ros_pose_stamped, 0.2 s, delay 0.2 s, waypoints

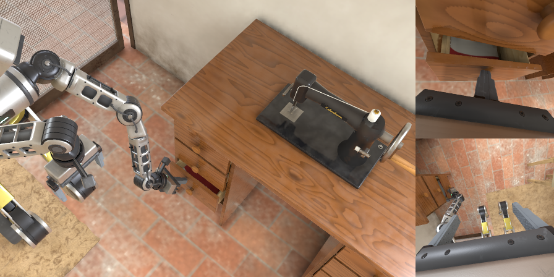R 465 20 1028, 0 0 -100, 0 -100 0, 110. L 460 402 381, 33 68 -65, 94 -24 23, 0. Camera 951 -162 2006, -29 42 -86, 77 63 5
right_pose: {position: {x: 0.4646, y: 0.0200, z: 1.0279}, orientation: {x: -1.000, y: 0.000, z: 0.000, w: 0.000}}
right_gripper: {position: 0.1100}
left_pose: {position: {x: 0.4599, y: 0.4020, z: 0.3808}, orientation: {x: -0.688, y: -0.593, z: -0.385, w: 0.165}}
left_gripper: {position: 0.0000}

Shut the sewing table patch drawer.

right_pose: {position: {x: 0.4646, y: 0.0204, z: 1.0275}, orientation: {x: -1.000, y: 0.000, z: 0.000, w: 0.000}}
left_pose: {position: {x: 0.4615, y: 0.4283, z: 0.3807}, orientation: {x: -0.687, y: -0.592, z: -0.388, w: 0.166}}
